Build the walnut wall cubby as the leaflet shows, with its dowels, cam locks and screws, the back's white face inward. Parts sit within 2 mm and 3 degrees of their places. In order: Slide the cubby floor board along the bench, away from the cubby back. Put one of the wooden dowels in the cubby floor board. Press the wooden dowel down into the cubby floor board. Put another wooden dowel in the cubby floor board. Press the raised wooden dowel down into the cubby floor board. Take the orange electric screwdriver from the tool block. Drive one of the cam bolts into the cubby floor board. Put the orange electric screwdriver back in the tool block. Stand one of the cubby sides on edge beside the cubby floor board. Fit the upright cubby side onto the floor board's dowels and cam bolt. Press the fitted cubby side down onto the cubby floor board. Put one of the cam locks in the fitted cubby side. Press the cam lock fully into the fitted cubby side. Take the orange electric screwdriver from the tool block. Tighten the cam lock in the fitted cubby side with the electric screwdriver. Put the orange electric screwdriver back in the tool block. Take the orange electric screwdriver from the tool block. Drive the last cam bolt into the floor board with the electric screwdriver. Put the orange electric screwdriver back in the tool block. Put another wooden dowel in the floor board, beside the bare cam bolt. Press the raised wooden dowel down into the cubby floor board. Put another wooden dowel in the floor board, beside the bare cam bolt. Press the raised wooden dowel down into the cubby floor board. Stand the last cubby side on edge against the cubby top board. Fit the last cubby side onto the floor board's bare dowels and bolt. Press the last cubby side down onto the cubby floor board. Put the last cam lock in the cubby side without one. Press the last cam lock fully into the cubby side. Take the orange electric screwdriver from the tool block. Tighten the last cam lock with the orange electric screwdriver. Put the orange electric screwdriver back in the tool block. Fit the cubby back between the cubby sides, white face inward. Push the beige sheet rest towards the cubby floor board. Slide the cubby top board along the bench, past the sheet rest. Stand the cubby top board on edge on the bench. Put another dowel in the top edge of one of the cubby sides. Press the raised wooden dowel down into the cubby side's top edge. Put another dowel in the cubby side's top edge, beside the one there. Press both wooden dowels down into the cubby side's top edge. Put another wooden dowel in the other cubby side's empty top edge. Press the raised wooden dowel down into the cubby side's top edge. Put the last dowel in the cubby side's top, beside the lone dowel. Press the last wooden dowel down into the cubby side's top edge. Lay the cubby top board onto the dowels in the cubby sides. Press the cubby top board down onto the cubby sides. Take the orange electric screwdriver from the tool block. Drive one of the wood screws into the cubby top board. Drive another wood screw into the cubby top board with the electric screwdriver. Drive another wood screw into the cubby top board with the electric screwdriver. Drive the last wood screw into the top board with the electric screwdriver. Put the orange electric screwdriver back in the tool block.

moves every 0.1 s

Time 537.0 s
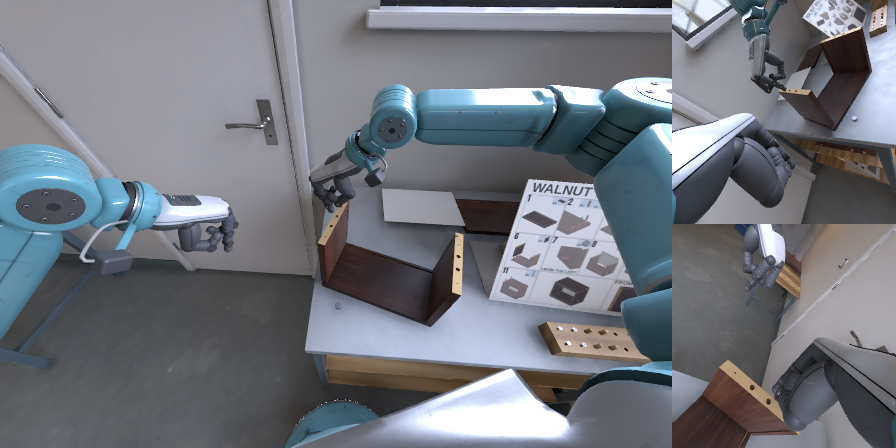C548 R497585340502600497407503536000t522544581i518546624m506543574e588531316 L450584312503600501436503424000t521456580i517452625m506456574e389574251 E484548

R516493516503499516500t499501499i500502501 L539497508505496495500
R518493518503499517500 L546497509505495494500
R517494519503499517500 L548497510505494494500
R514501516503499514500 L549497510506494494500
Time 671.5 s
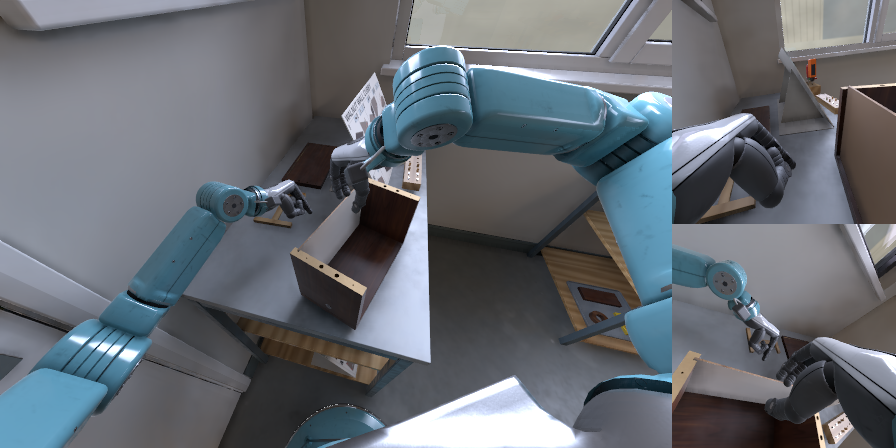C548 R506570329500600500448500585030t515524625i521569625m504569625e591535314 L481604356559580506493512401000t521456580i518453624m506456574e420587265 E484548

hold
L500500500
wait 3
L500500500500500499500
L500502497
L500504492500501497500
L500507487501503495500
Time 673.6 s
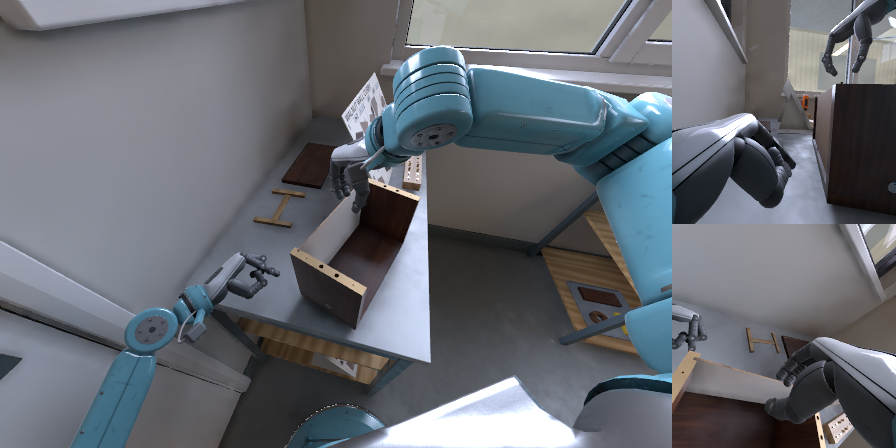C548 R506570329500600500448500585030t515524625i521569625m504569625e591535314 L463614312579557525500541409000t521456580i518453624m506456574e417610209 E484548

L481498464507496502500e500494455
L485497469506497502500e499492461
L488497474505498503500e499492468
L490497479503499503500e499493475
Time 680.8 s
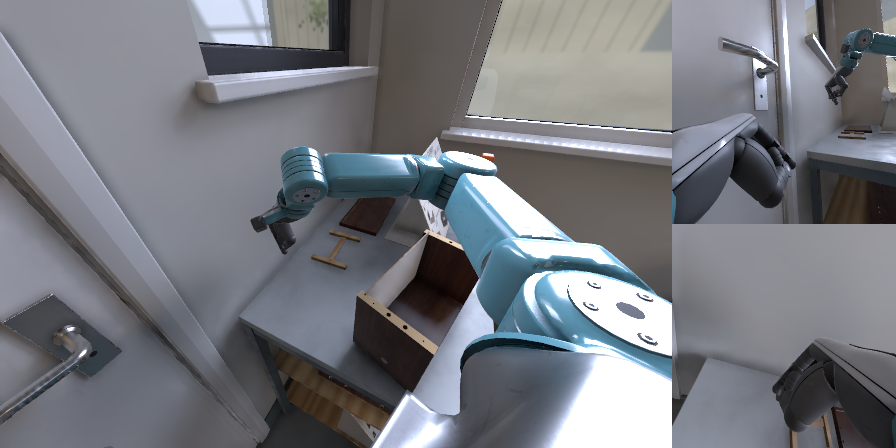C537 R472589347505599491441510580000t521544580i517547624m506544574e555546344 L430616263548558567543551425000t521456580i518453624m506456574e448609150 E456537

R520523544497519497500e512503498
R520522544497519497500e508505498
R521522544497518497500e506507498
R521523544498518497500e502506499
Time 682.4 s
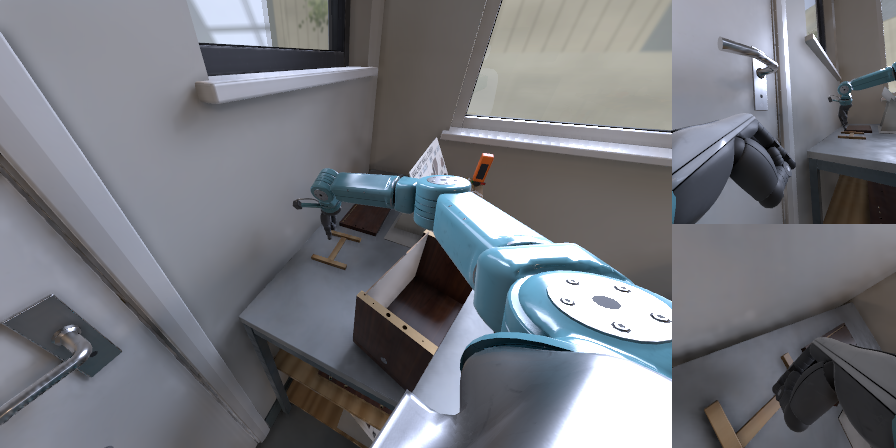C537 R494621396505596474510525596000t521544580i517547624m506544574e550556344 L429616263547558567543551425000t521456580i518453624m506456574e448609150 E456537

hold
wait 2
R500509500
R501517499
R503520498e500504500
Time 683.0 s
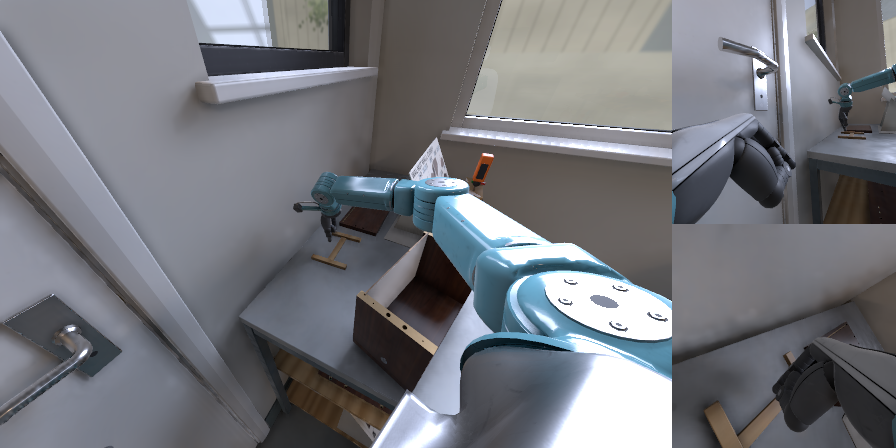C537 R495625396505596474510525596000t521544580i517547624m506544574e549558344 L429616263547558567543551425000t521456580i518453624m506456574e448609150 E456537

R505516497
R509509496
R514504494
R522501491
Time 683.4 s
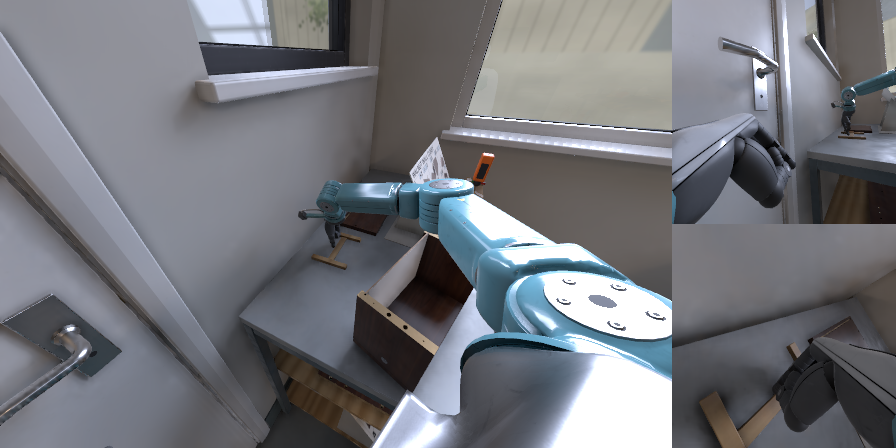C537 R497629395505597474510525596000t521544580i517547624m506544574e553558343 L430616263547558567543551425000t521456580i518453624m506456574e448609150 E456537

R528500488
R532500487
R532500486i500502501
R532500486
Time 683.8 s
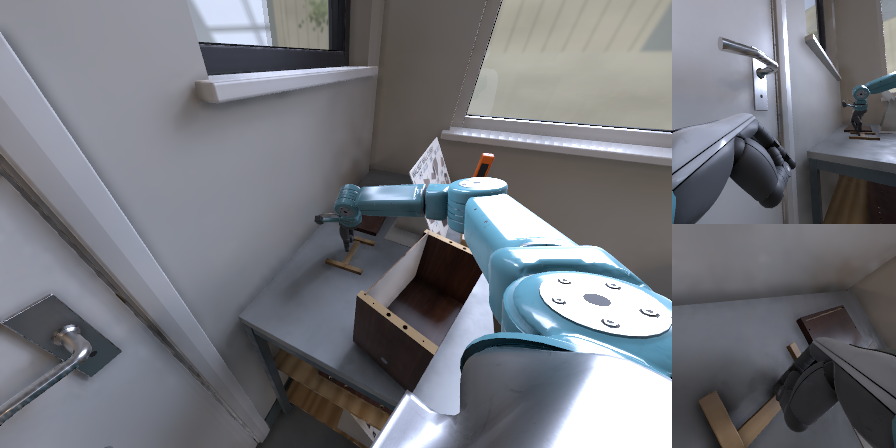C537 R511629389505597475510525596000t521544580i517547624m506544574e567556341 L430616263548557567543551425000t521456580i518453624m506456574e448609150 E456537

R532500486
R533500486
R532500487
R527501489i499501500
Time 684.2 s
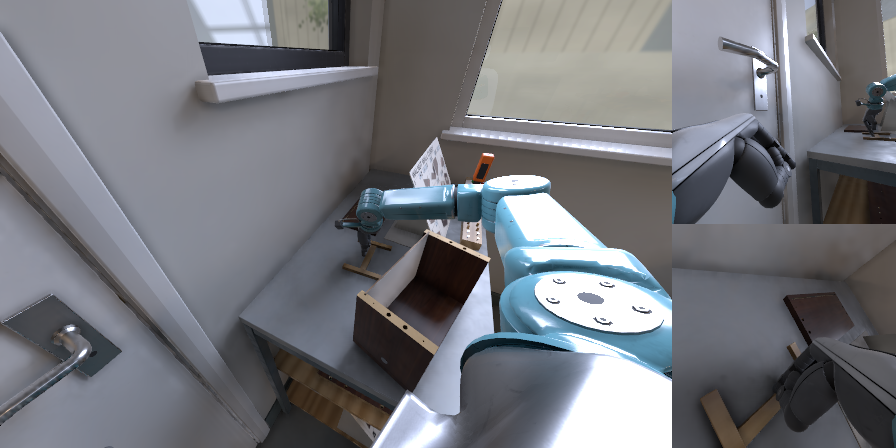C537 R524629383505597475510525596000t521544580i518548625m506544574e580552336 L430616263548557567543551425000t521456580i518453624m506456574e448609150 E456537

R522501491
R517500493i499500500
R514500494
hold
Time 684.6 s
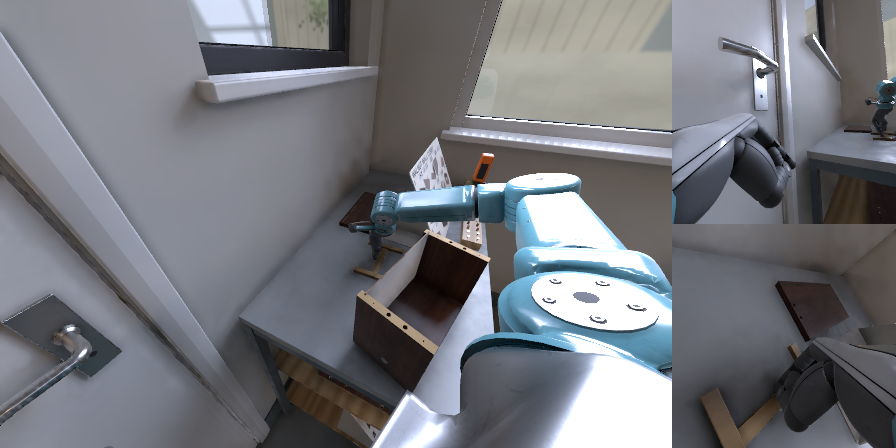C537 R532629380505597474510525596000t521544580i517548624m506544574e586550333 L430616263548557567543551425000t521456580i518453624m506456574e448609150 E456537

Ri500501500
R500500500
hold
R499499500i499503501
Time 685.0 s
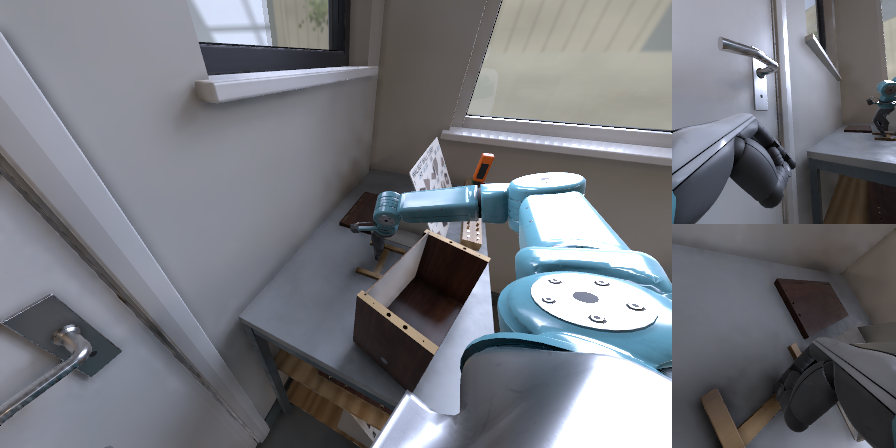C537 R533629380505597474510525596000t521544580i517548624m506544574e587550332 L430616263548558567543551425000t521456580i518453624m506456574e448609150 E456537

R495493503i499504501
R489485507
R483481514502499499500i500497499
R478481523504498497500
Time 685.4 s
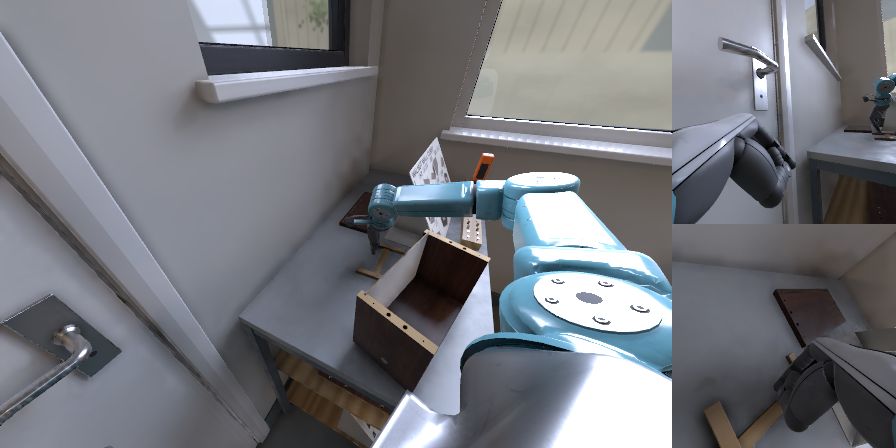C537 R529624383505597475509524597000t521544580i517551625m506544574e584550334 L430616263547558567543551425000t521456580i518453624m506456574e448609150 E456537

R472482531506497496500i501496499e470503516
R470484537507496495500
R474486541508496495500
R481491543508496495500
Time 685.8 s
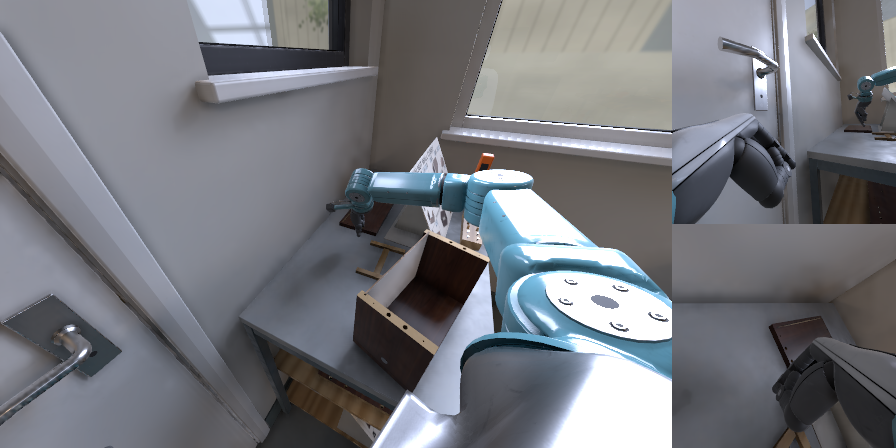C537 R518617398513598485506515599000t521544580i518547624m506544574e570552340 L430616263547558567543551425000t521456580i518453624m506456574e448609150 E456537

R491498543508496495500i500501500
R500504542507497496500
R506506538506498497500
R507507532505498497500
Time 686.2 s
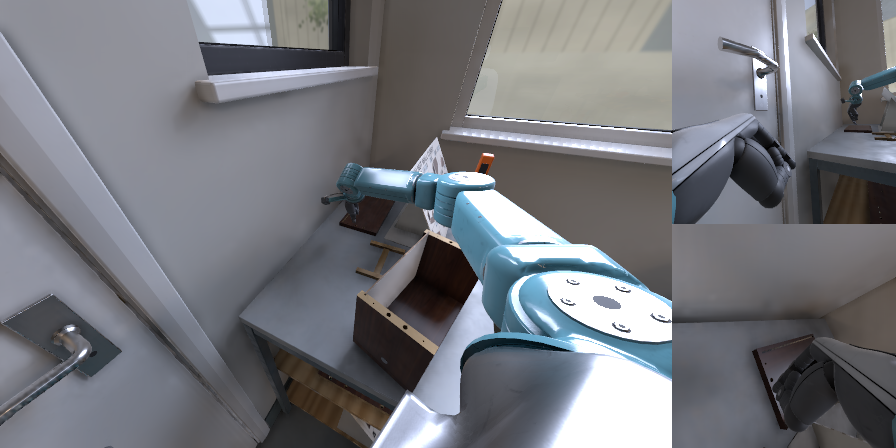C537 R516617416519598494502506600000t521544580i518548624m506544574e558554343 L430616263547558567543551425000t521456580i518453624m506456574e448609150 E456537

R505507520504498498500
R503508510503499499500
hold
hold
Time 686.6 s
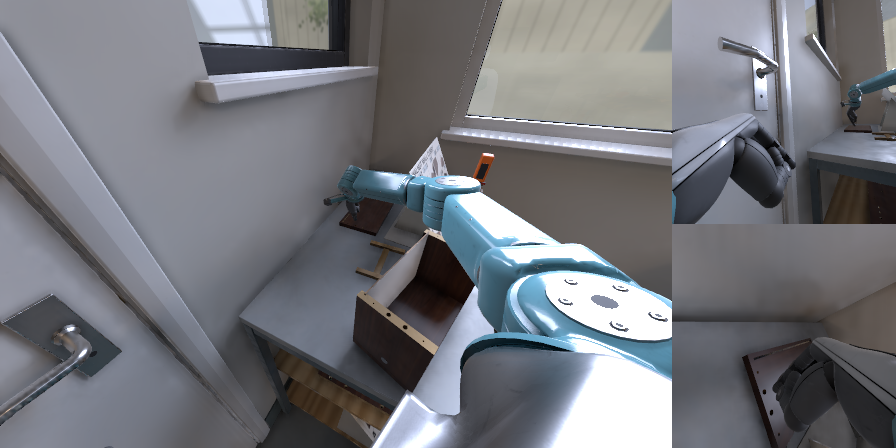C537 R517620421521598498501502600000t521544580i518548624m506544574e554556344 L430616263547558567543551425000t521456580i518453624m506456574e448609150 E456537

R500501500
hold
hold
hold
R500504500
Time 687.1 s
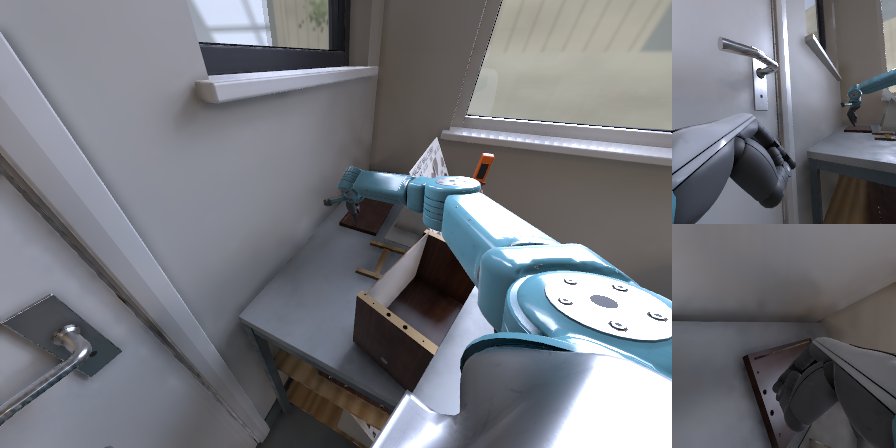C537 R517620421521598498501502600000t521544580i518548624m506544574e554556344 L430616263547558567543551425000t521456580i518453624m506456574e448609150 E456537

R500509500
R499511499
R499510499
R500508499
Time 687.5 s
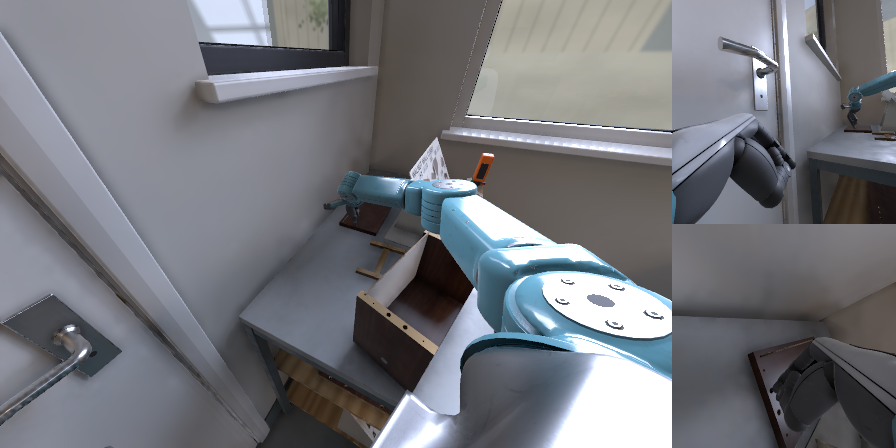C537 R517623421521598498501502600000t521544580i518548624m506544574e553558343 L430616263547558567543551425000t521456580i518453624m506456574e448609150 E456537

R500506500
R498504499
R495503497i499505502
R491503495i499501501
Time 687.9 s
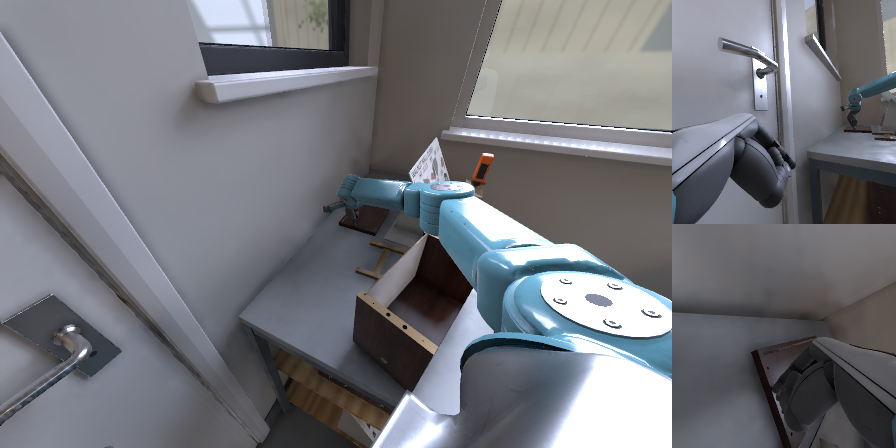C537 R517625421521598498501502600000t521544580i518547624m506544574e553559343 L430616263547558567543551425000t521456580i518453624m506456574e448609150 E456537

R488503494i499503501e495497501
R486503492i500499500
R485503490i500498499
R485503487
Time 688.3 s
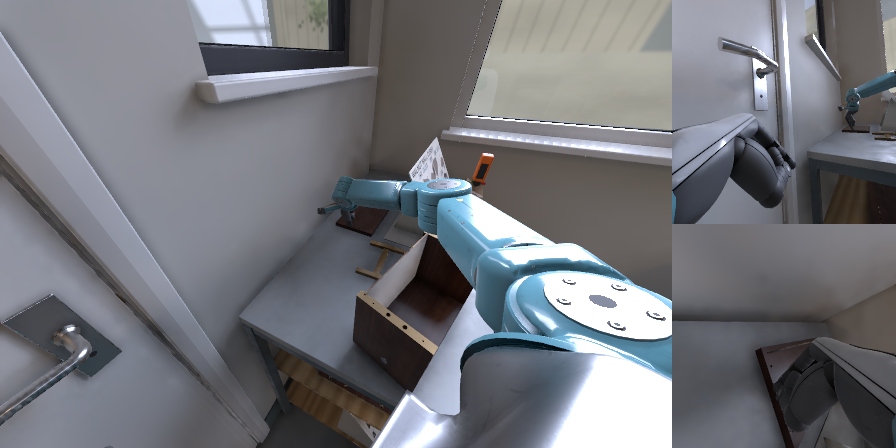C537 R512625418521598499501501600000t521544580i517550625m506544574e551558344 L430616263547558567543551425000t521456580i518453624m506456574e448609150 E456537

R485503484i500497499
R487503483i500499500
R490503484
R494503489i501496498
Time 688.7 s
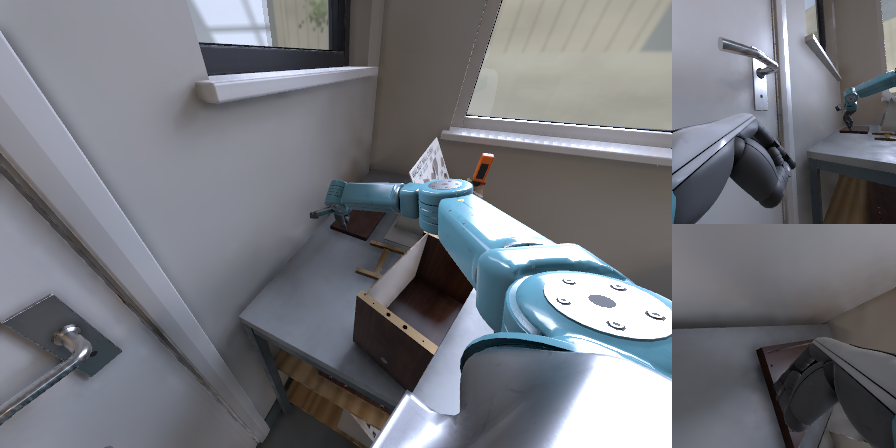C537 R507625412521598499501501600000t521544580i516552626m506544574e552558344 L430616263548557567543551425000t521456580i518453624m506456574e448609150 E456537

Ri501493498
Ri501495498
Ri501494498
hold
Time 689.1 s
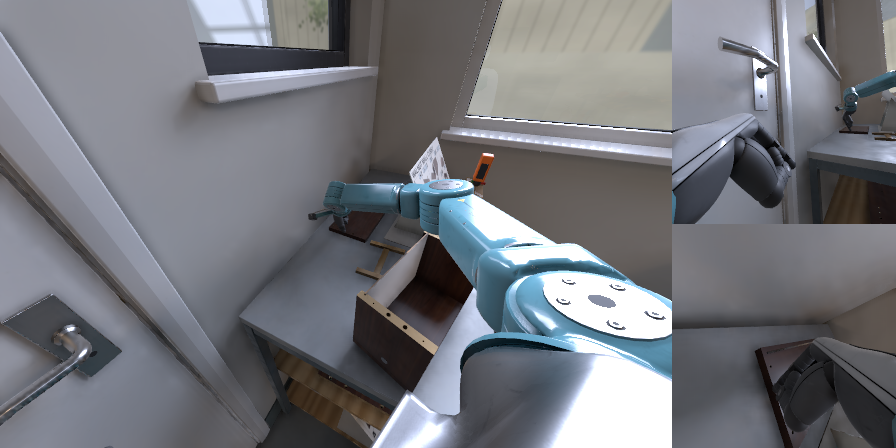C537 R507626411521598499501501600000t521544580i517548625m506544574e552558343 L430616263547558567543551425000t521456580i518453624m506456574e448609150 E456537

Ri500498499
Ri500498499
hold
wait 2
R497502494499498500500
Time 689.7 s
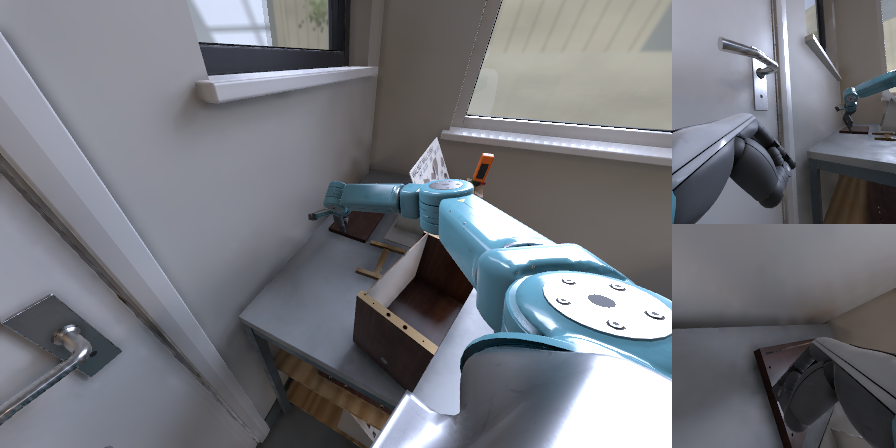C537 R507626411521598498501502600000t521544580i518545623m506544574e552558343 L430616263547558567543551425000t521456580i518453624m506456574e448609150 E456537

R495502489499496500500
R494502486498495500500i500499500
R493502485498494500500
R492502484498493501500
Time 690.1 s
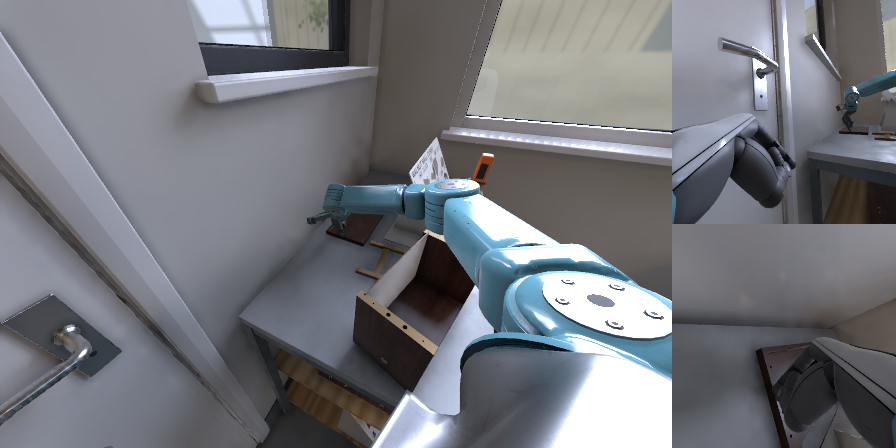C537 R504626406521598498493503600000t521544580i517546624m506544574e555558343 L430616263547558567543551425000t521456580i518453624m506456574e448609150 E456537

R491502482498493501500i500499500
R490502478497492501500i500499500
R488503474497490501500
R487503473497489501500
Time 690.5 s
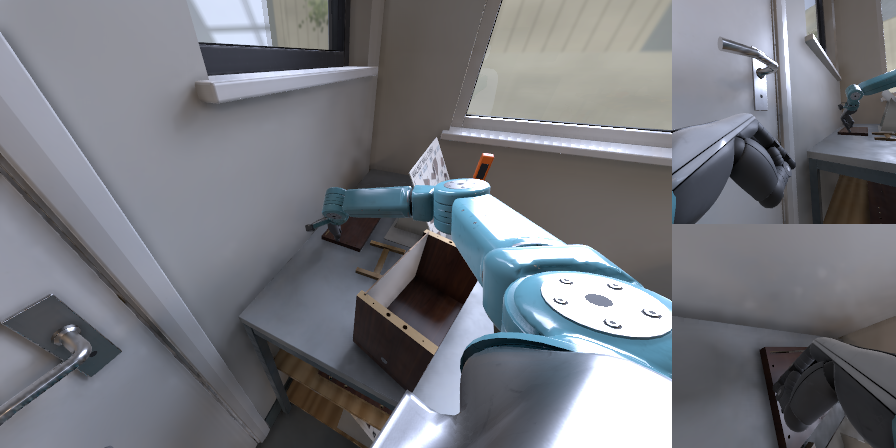C537 R500626397519598499481505598000t521544580i517549625m506544574e559557343 L430616263548558567543551425000t521456580i518453624m506456574e448609150 E456537

R486503472497489501500
R487503471497489500500
R487503471496489500500e506497499
R487503471496489501500e503496500
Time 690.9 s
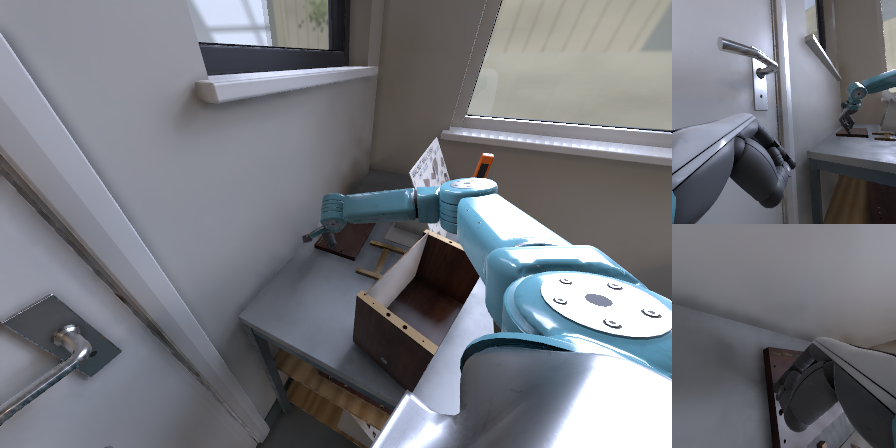C537 R495625387519598498466508594000t521544580i517548625m506544574e562557342 L430616263548557567543551425000t521456580i518453624m506456574e448609150 E456537

R486503471496489501500
R487503471497489501500
R487503471497489501500
R487503472496489501500
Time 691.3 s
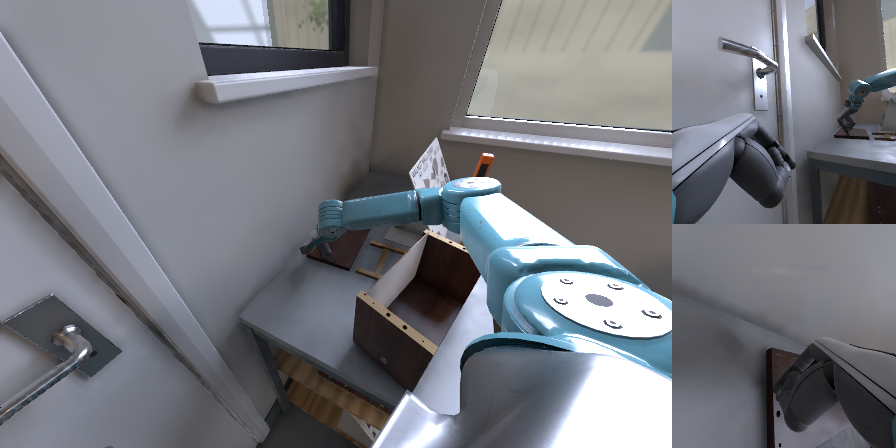C537 R490626376518598498452510587000t521544580i517547624m506544574e563556342 L429616263548558567543551425000t521456580i518453624m506456574e448609150 E456537

R486503471496488501500
R486503471496488501500
R487503471497489500500
R487503471497489500500
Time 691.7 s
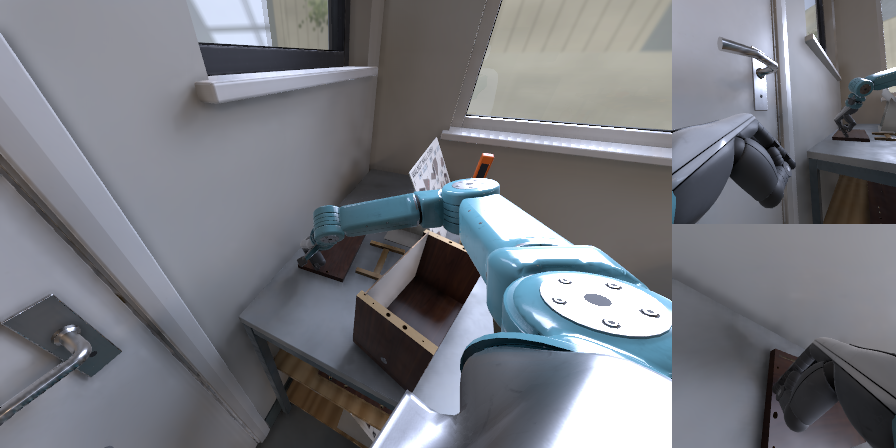C537 R485626365517598497439513578000t521544580i517547624m506544574e563557342 L429616263547558567543551425000t521456580i518453624m506456574e448609150 E456537

R487503470497489501500
R487502471496489501500
R487502471496489501500i500501500
R487502471497488501500e493499502
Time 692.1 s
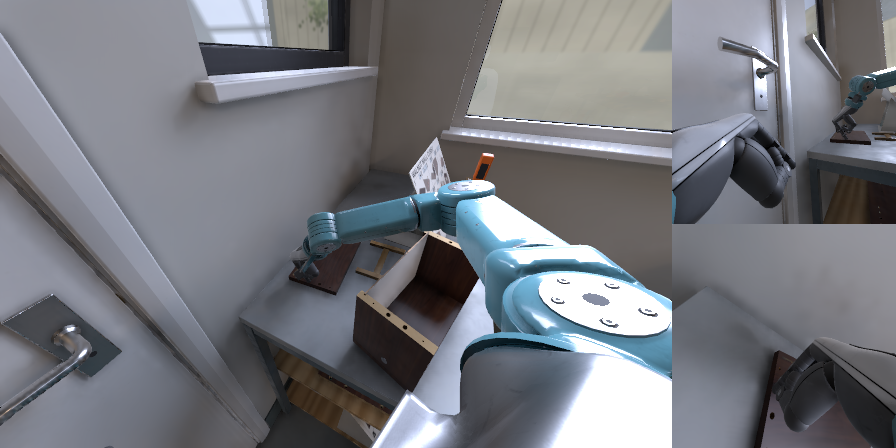C537 R480626354517599496428515567000t521544580i518546624m506544574e561558342 L430616263548558567543551425000t521456580i518453624m506456574e448609150 E456537

R487502471497488501500
R487502471497489500500
R487501472497489500500
R487501472497489501500
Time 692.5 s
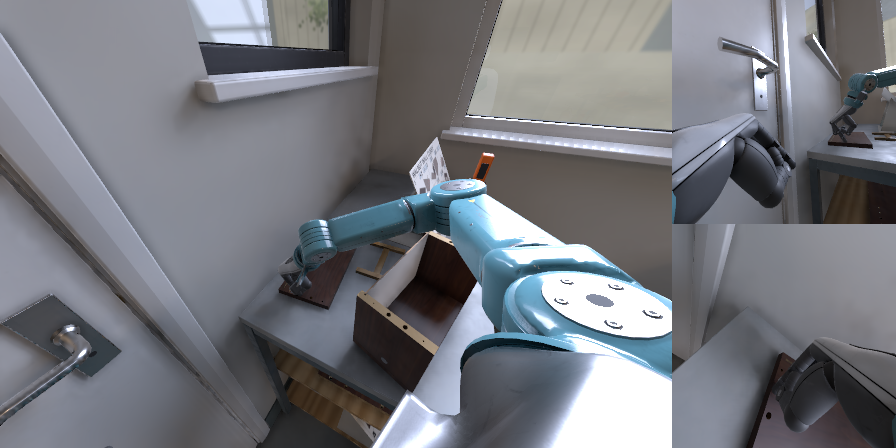C537 R475626343517598495418517554000t521544580i518545624m506544574e558558343 L430616263547558567543551425000t521456580i518453624m506456574e448609150 E456537

R487501472497489501500
R487501472497489501500i499503501
R487501472497489501500
R488501473497489501500
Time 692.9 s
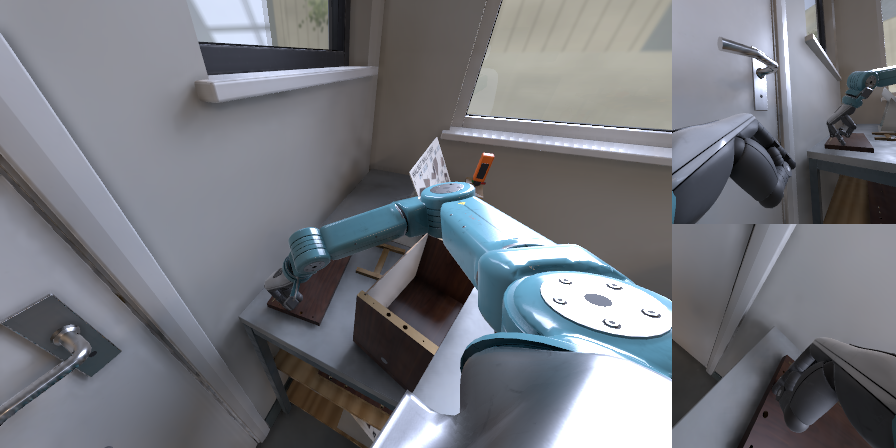C537 R469626332516599494410517540000t521544580i518546624m506544574e554559343 L430616263547558567543551425000t521456580i518453624m506456574e448609150 E456537

R488501472497489501500i499504501
R488501473497489501500
R487501473497490501500i499504501e485501501
R488501476498491501500i499505501
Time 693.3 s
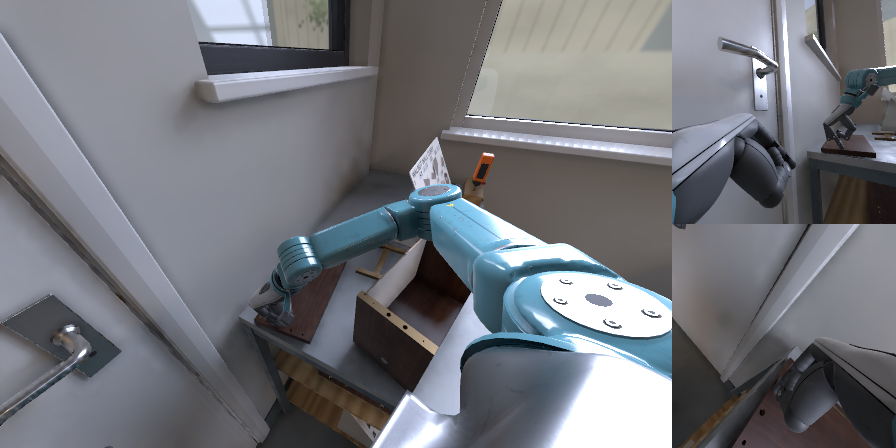C537 R465626322516598493405517528000t521544580i518546624m506544574e549561343 L430616263547558567543551425000t521456580i518453624m506456574e448609150 E456537

R490501480498492501500
R493501484498493500500
R495501488499495500500i499506501
R497501493
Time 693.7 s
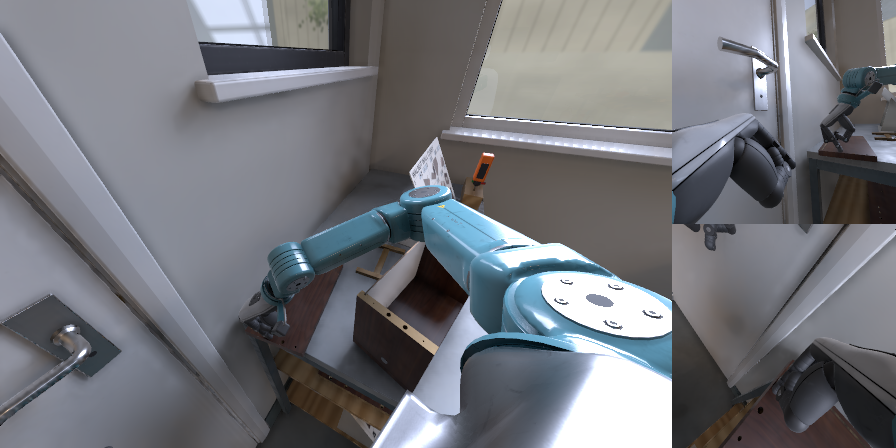C537 R462626315516598493403517518000t521544580i518546624m506544574e544561343 L430616263547558567543551425000t521456580i518453624m506456574e448609150 E456537

hold
R500501500i499507501
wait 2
Ri499508502
hold
Ri499509502
hold
Ri498510502
Ri498510502
Ri498511502
Ri498512502
R500500500
R500492500i498512502
